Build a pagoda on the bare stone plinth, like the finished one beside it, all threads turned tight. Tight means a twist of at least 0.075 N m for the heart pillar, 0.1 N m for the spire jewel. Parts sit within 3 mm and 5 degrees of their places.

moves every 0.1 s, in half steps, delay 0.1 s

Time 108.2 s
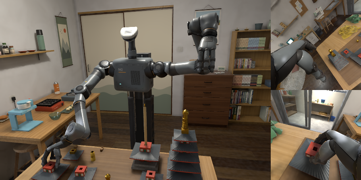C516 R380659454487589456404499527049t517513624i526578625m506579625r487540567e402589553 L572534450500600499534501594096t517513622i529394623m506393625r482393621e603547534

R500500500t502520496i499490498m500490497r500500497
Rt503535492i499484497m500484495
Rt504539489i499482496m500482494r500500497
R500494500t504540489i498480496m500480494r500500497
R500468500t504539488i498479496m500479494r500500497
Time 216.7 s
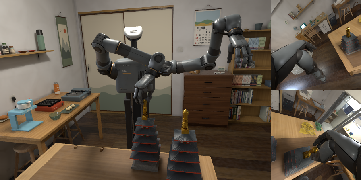C516 R508579467500600501424501435031t516523623i526571625m506570624r487542559e448506522 L619534474500600499502501600096t517513622i529394623m506393625r482393621e622546565

R498498502500382498500r500499505
R498500502500382498500t500501500r500499504
R500500502500384498500e398530512
R500498500498392498500
R498498500498400498500
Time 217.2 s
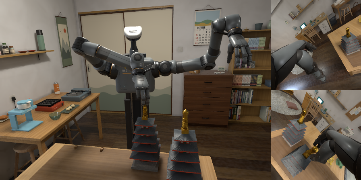C516 R507579468500600501522501402033t517522623i526572625m506571624r487540566e419510524 L619534474500600499502501600096t517513622i529394623m506393625r482393621e622547565

R498498498500408498500
R498498496500414498500
R500498496500416498500e481574471
R502498498500410500500e492614454
R498500498500404500500e516626447
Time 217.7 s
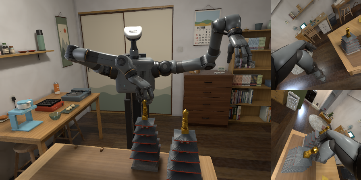C516 R507578468500600500588500452033t517522623i526572625m506571624r487540566e408522522 L619534474500600499502501600096t517513622i529394623m506393625r482393621e622546565

R496500496500412498500t500506500i499494500m500494500
R498500498500426498500t500510500i499489500m500490500
R500498500500448500500t501509498i500495499m500496499r500500499
R500500502500472502500t502521493i499490496m500492496r500500497
R500500502500490502500t504532486i499485494m500487493
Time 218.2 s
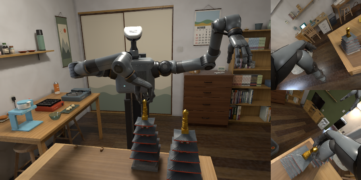C516 R507579467501600501598498522020t517529623i525566625m506565624r487540566e415542512 L619534474500600499502501600096t517513622i529394623m506393625r482393621e622546565

Rt504532486i499483494m500486494r500500497
Rt504532486i499482494m500485494r500500497
Rr500500497
Rr500500497
Rm500485493r500500497
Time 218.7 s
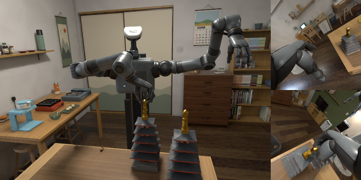C516 R507579467501600501596499526016t516532622i525565624m506564623r487540561e416543512 L619534474500600499502501600096t517513622i529394623m506393625r482393621e622546565

hold
hold
Rt505532485r500501499
R500498500
hold
Rr500501499
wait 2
R500498502500508500500
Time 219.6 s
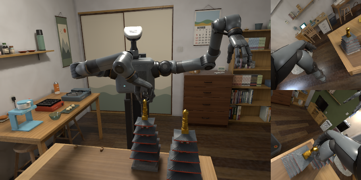C516 R507579467501600501596499526016t517532622i525565624m506564623r487542557e416543512 L619534474500600499502501600096t517513622i529394623m506393625r482393621e622546565

R500496504500518500500
R498496504500538500500
R500498504500560500500
R500498504500578500500e455458530
R500498504500588500500
